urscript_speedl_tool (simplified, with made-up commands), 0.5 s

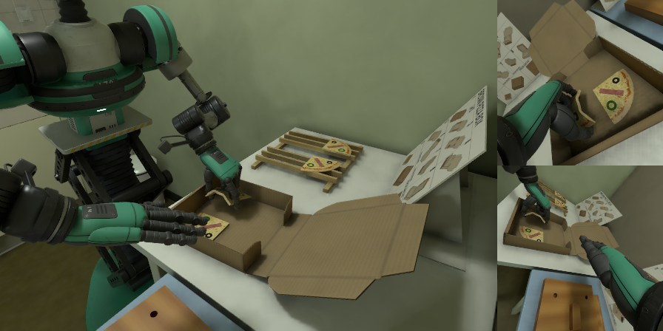R -180 363 352, 15 98 9, 87 -18 46, 28, tips 56 104 74, 26 140 101, 5 153 102, -17 143 101, -40 124 84. L -83 481 653, -1 100 0, -82 -1 57, 45, tips 15 -7 124, 15 -89 126, 7 -44 66, -10 -41 59, -21 -41 53. Base. Camera 1317, -2 50 86, 100 4 0

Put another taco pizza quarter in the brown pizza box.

right: speedl(in_tool([0.000, 0.000, 0.000, 0.00, 0.00, 0.00]), a=5)
right: rq_move(182)
right: set_thumb([0.000, 0.000, 0.000])
right: set_index([0.000, 0.000, 0.000])
right: set_middle([0.000, 0.000, 0.000])
right: set_ring([0.000, 0.000, 0.000])
right: set_little([0.000, 0.000, 0.000])
left: speedl(in_tool([0.000, 0.000, 0.038, 0.00, 0.00, 0.00]), a=5)
left: rq_move(163)
left: set_thumb([-0.002, 0.006, -0.001])
left: set_index([0.000, -0.004, -0.001])
left: set_middle([-0.001, 0.000, 0.008])
left: set_ring([0.000, 0.002, 0.008])
left: set_little([0.001, 0.002, 0.007])
set_base([0.000, 0.000, 0.000])
